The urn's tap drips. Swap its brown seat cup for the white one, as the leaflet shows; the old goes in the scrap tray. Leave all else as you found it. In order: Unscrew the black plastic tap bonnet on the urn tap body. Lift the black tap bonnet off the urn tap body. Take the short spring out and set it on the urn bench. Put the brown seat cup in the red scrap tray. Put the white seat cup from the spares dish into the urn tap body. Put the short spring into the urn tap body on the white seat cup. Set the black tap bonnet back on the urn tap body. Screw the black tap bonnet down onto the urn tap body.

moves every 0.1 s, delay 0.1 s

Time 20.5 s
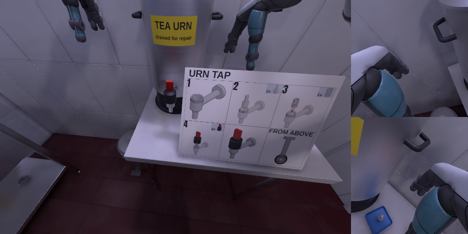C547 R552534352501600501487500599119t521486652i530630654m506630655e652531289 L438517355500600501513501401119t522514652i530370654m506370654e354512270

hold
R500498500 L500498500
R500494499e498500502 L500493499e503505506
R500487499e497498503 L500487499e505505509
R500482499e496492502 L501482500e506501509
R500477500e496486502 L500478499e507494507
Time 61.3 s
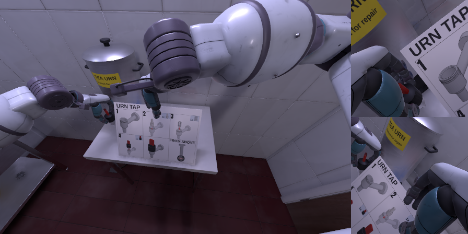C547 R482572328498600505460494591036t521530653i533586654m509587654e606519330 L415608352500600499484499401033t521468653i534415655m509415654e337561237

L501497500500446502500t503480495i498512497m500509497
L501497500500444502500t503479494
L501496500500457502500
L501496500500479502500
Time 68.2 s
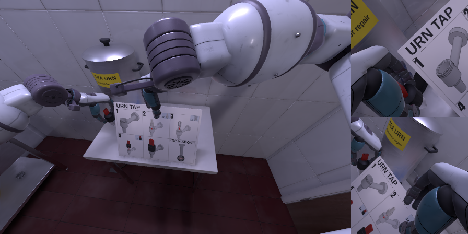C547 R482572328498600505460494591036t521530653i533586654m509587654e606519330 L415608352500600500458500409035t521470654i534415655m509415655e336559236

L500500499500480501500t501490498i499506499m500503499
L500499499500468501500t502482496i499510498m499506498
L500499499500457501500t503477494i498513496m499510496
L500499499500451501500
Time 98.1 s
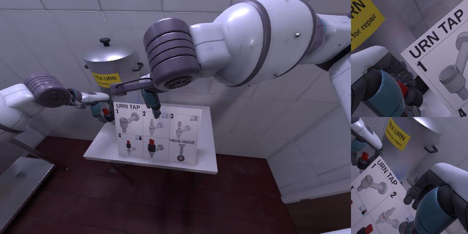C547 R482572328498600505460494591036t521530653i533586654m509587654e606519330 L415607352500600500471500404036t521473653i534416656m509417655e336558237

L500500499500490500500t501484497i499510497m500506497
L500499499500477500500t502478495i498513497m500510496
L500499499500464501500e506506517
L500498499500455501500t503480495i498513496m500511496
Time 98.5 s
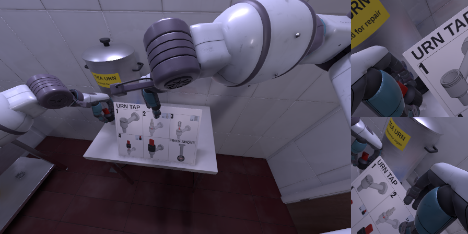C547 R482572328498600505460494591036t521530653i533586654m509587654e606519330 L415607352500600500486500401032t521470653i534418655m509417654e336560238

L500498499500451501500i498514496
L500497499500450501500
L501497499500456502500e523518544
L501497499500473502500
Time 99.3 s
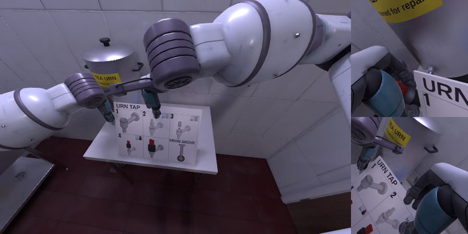C547 R482572328498600505460494591036t521530653i533586654m509587654e606519330 L415607352500600500568500426032t521470653i535418655m509417654e346569257

L501499500500502500500t501492499i499505499m500504499
L501499500500503500500t499500500i499500500m501500500
L501500500500505500500t500501500i500499500m500499500
L501500500500509500500
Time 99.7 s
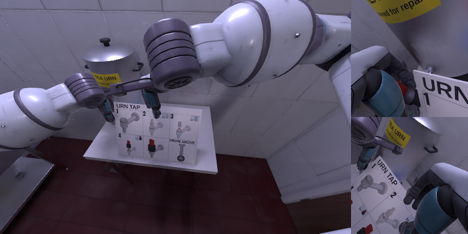C547 R482572328498600505460494591036t521530653i533586654m509587654e606519330 L415607352500600500566500425034t521471653i535417655m510417655e345568257

L500500500500515500500t500501500i500500499m500500499
L500500500499528499500t500502500i500499500m500499500
L500501499499541499500t500506500i500494500m500493500
L499500499500548499500t500507500i499491500m500491500e480478459
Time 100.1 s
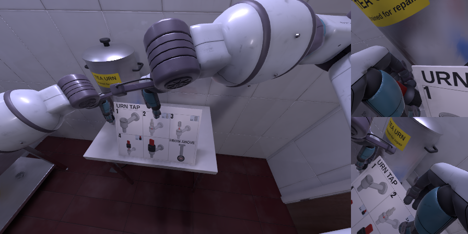C547 R482572328498600505460494591036t521530653i533586654m509587654e606519330 L415607352499600499541499409038t521473653i535415655m509414655e340564247

L498500499501548498500t500504500i499493500m500493500
L498498500501542498500t501500500i499497500m500498500
L499499501501534498500
L500499501500521498500
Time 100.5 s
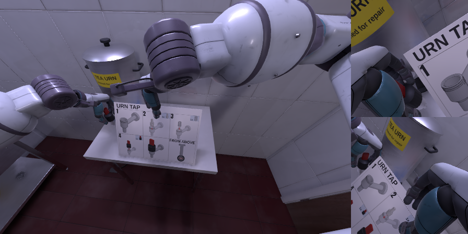C547 R482572328498600505460494591036t521530653i533586654m509587654e606519330 L415607352499600499486499401051t521478653i534407655m509407655e336559239

L499500501t500499500
hold
hold
hold
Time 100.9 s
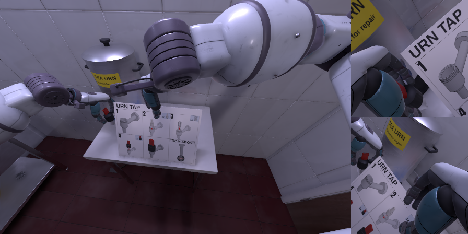C547 R482572328498600505460494591036t521530653i533586654m509587654e606519330 L415607352500600500468500405049t521476653i534407655m509407655e336558236

Lt500497500i500505500m500503500
Lt500495500i500506500m500505500
L500501500500499500500i500507500m500505500
Lt500496500i500507500m500505500
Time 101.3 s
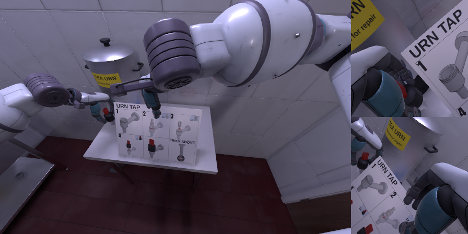C547 R482572328498600505460494591036t521530653i533586654m509587654e606519330 L415607352500600500468500405043t522474653i534411655m509410655e336558236

L501500499500498500500t500496500i500507500m500505500
L501500499500498500500t500501500i500502499m500505500
L500500500500496500500m500505500
L500500500500492500500t501492499i499507499m500503499
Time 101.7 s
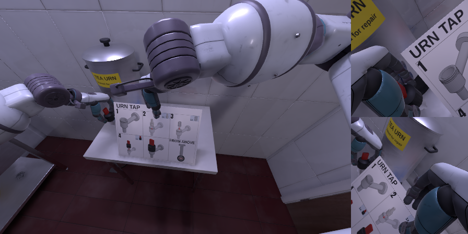C547 R482572328498600505460494591036t521530653i533586654m509587654e606519330 L415607352500600500471500404036t521472653i534416655m509415655e336558236

L500499499500479500500t501483497i499511498m499506497
L501499499500466501500t502477495i498514497m499509496e505506515
L501499499500456501500
L501498500500452501500i498515496m500511496
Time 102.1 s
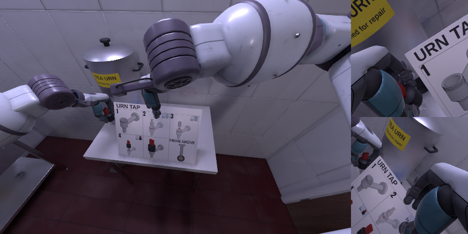C547 R482572328498600505460494591036t521530653i533586654m509587654e606519330 L415607352501600499497499400033t520469653i534417655m509416654e337560239

L500498500500450501500
L501497500500453502500e524519547
L501497500500469502500
L501497500500487502500
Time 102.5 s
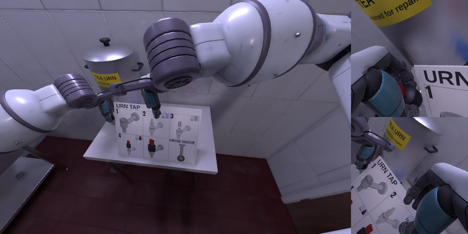C547 R482572328498600505460494591036t521530653i533586654m509587654e606519330 L415606352502600500559499419032t520470653i535417655m509417654e343567253

Lt505478494
hold
hold
Lt502489498i499507498m500505498
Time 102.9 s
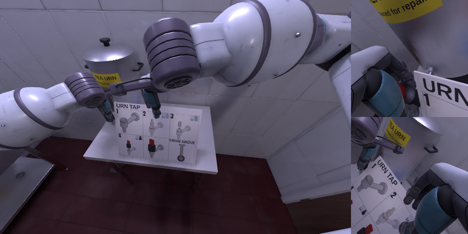C547 R482572328498600505460494591036t521530653i533586654m509587654e606519330 L415606352500600500568500426032t520470653i535418655m509417654e346568257

L500499499500502500500t499500500i500501500m500500501
L500500499500503500500i500499500m500499500
L500501499500505500500t500501500
L500501499500509500500i500499500m500499499
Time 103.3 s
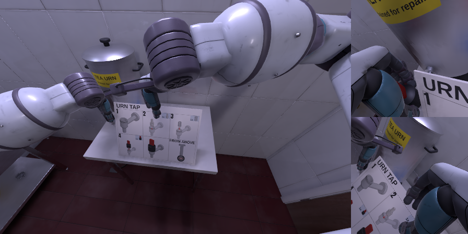C547 R482572328498600505460494591036t521530653i533586654m509587654e606519330 L415606352500600500566500425036t520471654i535416656m509415655e345568257

L500501500500515500500t500501500
L500500500499526500500t500505500i499496500m500495500
L500500499500535499500t501507500i499491499m500491500e483483467
L499499499500537499500t501505500i499493499
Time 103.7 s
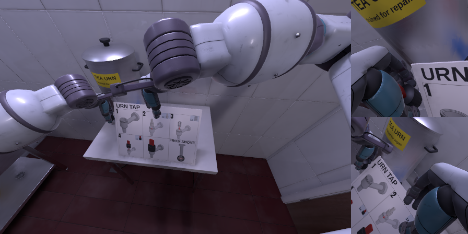C547 R482572328498600505460494591036t521530653i533586654m509587654e606519330 L415607352499600499543499410042t520474653i534413655m509412654e342566251

L499499499501532499500t501501500m500497500
L499500500501519499500m500501500
hold
L500500501500501499500i500501500
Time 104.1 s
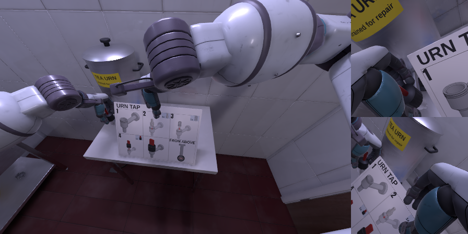C547 R482572328498600505460494591036t521530653i533586654m509587654e606519330 L415606352499600500508500400049t521477653i534407655m509408654e337560241

hold
hold
Lt500496500i500503500m500503500
Lt500494500i500505500m500505500
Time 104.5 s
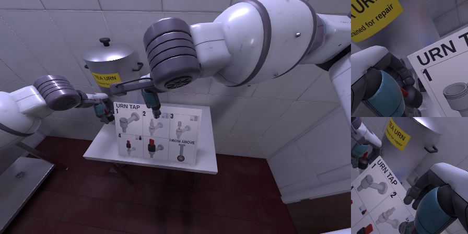C547 R482572328498600505460494591036t521530653i533586654m509587654e606519330 L415606352500600500507500400048t521477653i534408655m509408654e337560241

L500501500500499499500i500505500m500505500
Lt500495500i500505500m500505500
L500500500500498500500t500495500i500505500m500505500
Lt500500499i500505500m500505500
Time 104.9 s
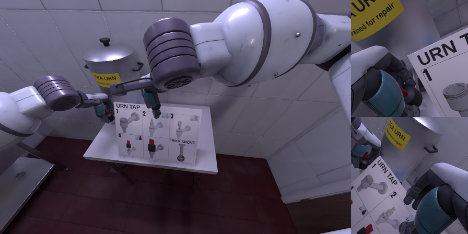C547 R482572328498600505460494591036t521530653i533586654m509587654e606519330 L415606352500600500509500400036t521470654i534415655m509415655e337561241

L500500500500496500500t500496499i500501500m500501500
L500500500500492500500t501488497i499505498m499504498
L500499499499479500500t502479496i499508498m499508497
L500498500499466501500t503478495i498509498m499509497e513511530
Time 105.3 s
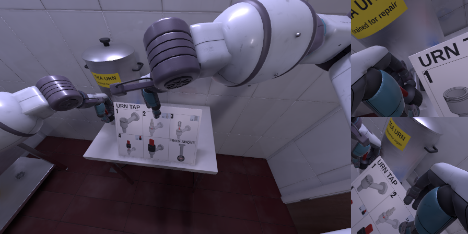C547 R482572328498600505460494591036t521530653i533586654m509587654e606519330 L415607352501600500517500401033t521469653i534416654m509416654e338561242

L501497501500459501500t502479495i498511498m500510497
L501497501500460502500i498512497
L500497500500474502500
L500497500500489501500
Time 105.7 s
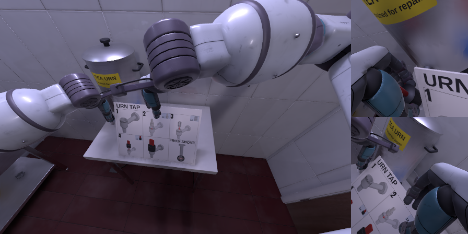C547 R482572328498600505460494591036t521530653i533586654m509587654e605519330 L415607352501600500567499425032t521468653i534416655m509416655e345568256

hold
hold
hold
L500498500500501501500t501489498i499505499m500505499
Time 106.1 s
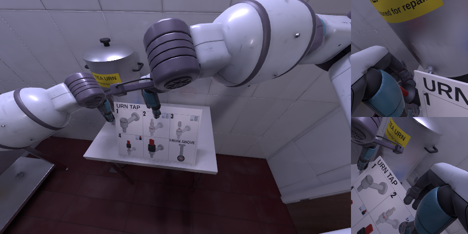C547 R482572328498600505460494591036t521530653i533586654m509587654e606519330 L415607352501600500568500427032t521468653i534416655m509416655e346569257

L500499500500502501500t499500500i500499500m500500501
L500499500500503500500t500501500m500499500
L500500499500505500500
L500501499500509500500i500499500m500499499
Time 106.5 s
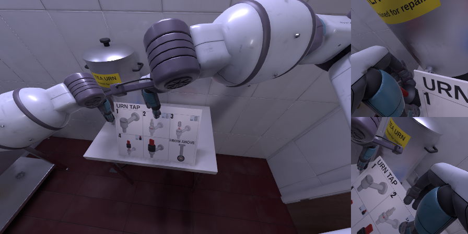C547 R482572328498600505460494591036t521530653i533586654m509587654e606519330 L415606352500600500565500424036t521471654i534414655m509415655e345568256

L500501500500514500500t500501500m500499500
L500501500500521499500t500505500i500495500m500495500e488488479
L500500500500528499500t500508500i500493500m500493500
L499500499500531499500t500506500i500495500
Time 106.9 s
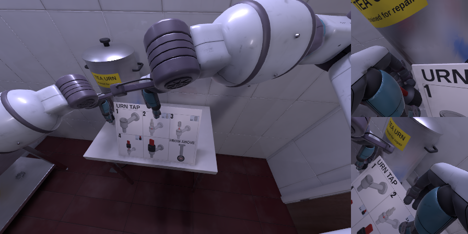C547 R482572328498600505460494591036t521530653i533586654m509587654e606519330 L415607352500600500547500412042t521473654i534411655m509411655e342566252

L499500499500529499500t500502500m500498500
L499500499500518499500
L500500500t500499500
hold
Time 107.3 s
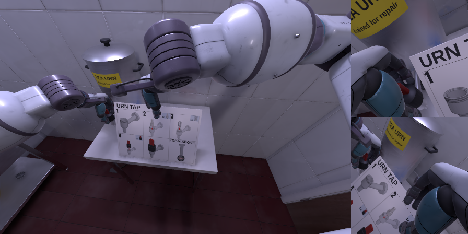C547 R482572328498600505460494591036t521530653i533586654m509587654e606519330 L415606352499600500516500401049t521477654i534408655m509408655e338561243

L501501500500500499500
hold
hold
Lt500495500i500505500m500504500
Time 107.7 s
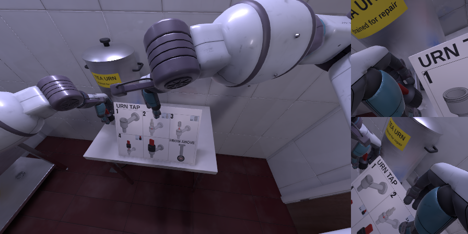C547 R482572328498600505460494591036t521530653i533586654m509587654e606519330 L415607352500600500516500401049t521477654i534408655m509408655e338561242

Lt500494500i500506500m500506500
Lt500494500i500506500m500506500
L500500500500499500500t500495500i500506500m500506500
L500500500500498500500t500495500i500506500m500506500
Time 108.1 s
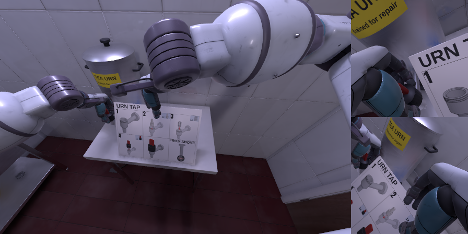C547 R482572328498600505460494591036t521530653i533586654m509587654e606519330 L415607352500600500516500401036t521471654i534414655m509414655e338561242

L500500500500498500500t500497499i499503499m500502499
L500500500500496500500t501489497i499506498m500505497
L500500500500492500500t502481495i498509497m499508496
L500499500500479501500t502479494i499510497m499510496e507506518
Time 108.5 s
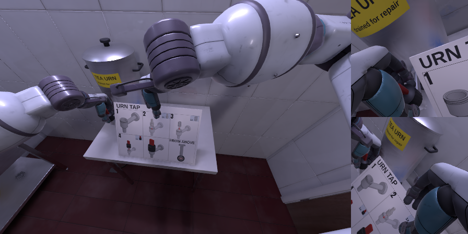C547 R482572328498600505460494591036t521530653i533586654m509587654e606519330 L415607352501600500521500402034t521469653i534416655m509415654e338562243

L500498500500467501500t502479495i499511498
L500497500500463501500m500510497
L500497500500468501500i498511497
L500498500500481501500
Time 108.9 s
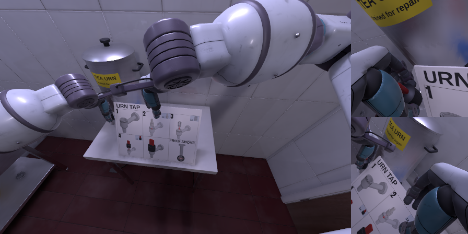C547 R482572328498600505460494591036t521530653i533586654m509587654e605519330 L415606352501600500559500419032t521468653i534416655m509416654e342566252

hold
L499499500499499501500
hold
hold
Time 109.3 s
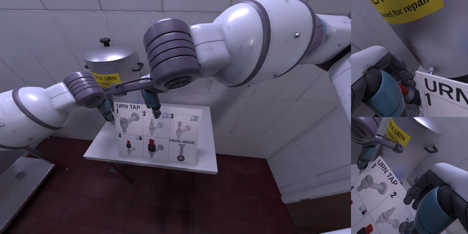C547 R482572328498600505460494591036t521530653i533586654m509587654e606519330 L415606352500600500568500426032t521468653i534416654m509416654e346568258

Rt500502500i500497500m500497500 L501491500
Rt500505499i500499500m500498499 L500482500e499491504
Rt500502500m500499500 L500476500500502500500e498487503
Rt500502500i500499500m500499500 L499477500500506500500
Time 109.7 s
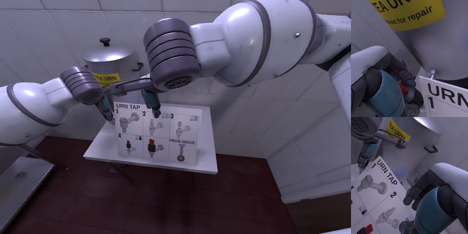C547 R482572328498600505460494591031t522533653i533585654m509584654e606519330 L415601352500600500568500426032t521468653i534416654m509416654e345567258

Rt500506499i500496499m500496499 L494478502500514500500
Rt500499500i500501500m499500500 L488482504500522500500
Ri500500501m500501500 L482490507500528499500
R497500500t500497501i500501501 L478498508500531499500
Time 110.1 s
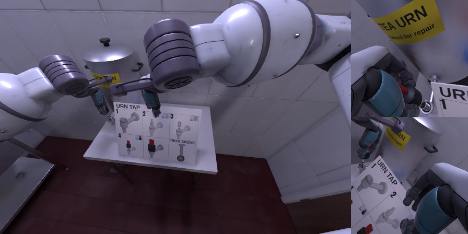C547 R482572328498600505460494591028t522535653i533584654m509583654e606519330 L412593353499600500549500413032t521468653i534416654m509416654e342562254

R487500504 L477510508500532499500
R474500509e473495511 L478519508501533499500
R457500515 L478532508501533498500e489493466
R445500519 L477540508500533498500
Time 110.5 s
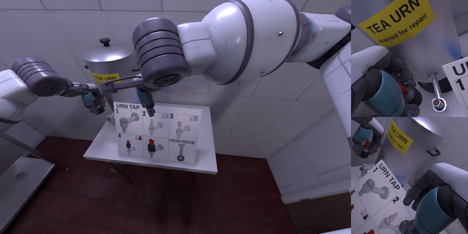C547 R475572330498600505460494591031t521532653i533584655m509584654e600518332 L404597356499600499507499400032t521468653i534416654m509416654e336557240

R438501521 L479543507500532498500
R436502521499500500500e438500515 L482543506501532499500
R436501522 L484540506501532499500
R437502521 L485538505501533499500
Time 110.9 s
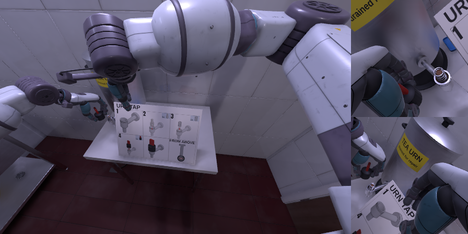C547 R448572340499600504460496592031t521533653i533584655m509584654e571517340 L396616359499600499457499410032t521468653i534416654m509416654e335559233

R438511520e442508506 L486538505500533499500
R442522520e447513504 L486539506500532499500
R452534517500500501500e455519502 L487538506500532499500
R465542513 L487537506500532500500
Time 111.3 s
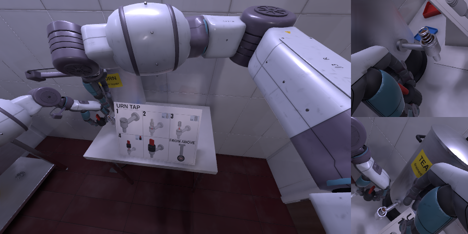C547 R427578347499600504460496592031t521533653i533584655m509584654e554520341 L391630361500600500425500433032t521468653i534416654m509416654e337564238

R478537509 L488533505500530500500
R488529505 L490530504500526500500
R495514502 L492522503500520501500
R498505500 L494514502500514501500
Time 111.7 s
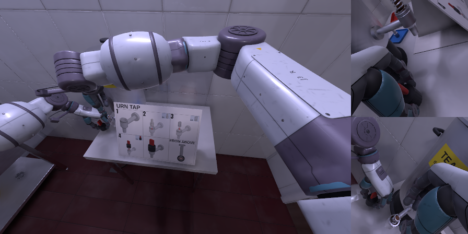C547 R418592350499600503460497592031t521533653i533584655m509584654e543529341 L386643363501600500405501467032t521468653i534416654m509416654e343573247

L497507501500507501500
hold
Lt503479494
hold
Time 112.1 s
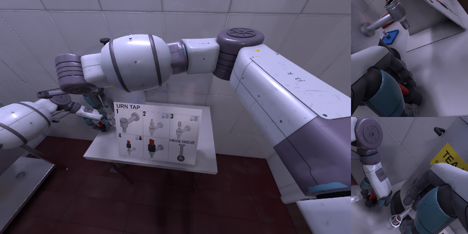C547 R418592350498600504460496591031t521533653i533584655m509584654e543530342 L385646364500600500403500476032t521468653i534416654m509416654e346576252

hold
R500512505e498504500
R499524509e499511501
R498532509e498517501 Le499497501
